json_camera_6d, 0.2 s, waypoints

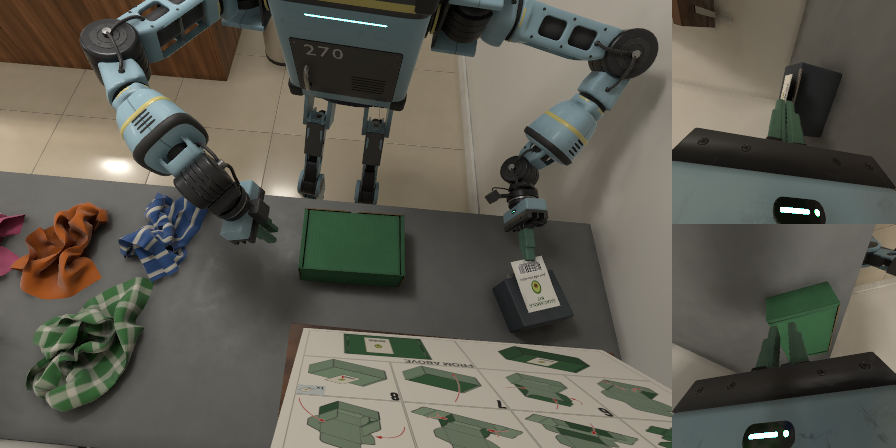R -136 20 801, 39 43 81, 9 -90 43, 13. L 438 73 874, -5 95 -32, -6 31 95, 0. Base. Camera 896, 3 -44 -90
{"right": {"position": [-0.136, 0.020, 0.801], "rotation": [-0.917, 0.096, 0.387, 0.088, -0.898, 0.432], "gripper": 0.013}, "left": {"position": [0.438, 0.073, 0.874], "rotation": [-0.997, -0.068, -0.036, -0.055, 0.313, 0.948], "gripper": 0.000}, "base": [0.000, 0.000, 0.000]}

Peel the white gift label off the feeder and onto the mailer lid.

{"right": {"position": [-0.136, 0.019, 0.801], "rotation": [-0.917, 0.096, 0.387, 0.088, -0.897, 0.432], "gripper": 0.013}, "left": {"position": [0.438, 0.067, 0.861], "rotation": [-0.997, -0.068, -0.035, -0.055, 0.313, 0.948], "gripper": 0.000}, "base": [0.000, 0.000, 0.001]}
